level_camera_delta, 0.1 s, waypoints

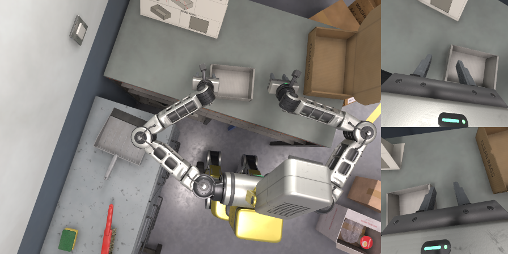R 396 1071 302, 8 74 67, 99 -1 -10, 43. L 78 1090 311, 6 80 59, 100 0 -10, 60. Base. Camera 1256, 1 100 7, 100 -1 0

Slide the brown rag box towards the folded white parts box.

R550509501503500499502 L500500500500500500500 B500500500
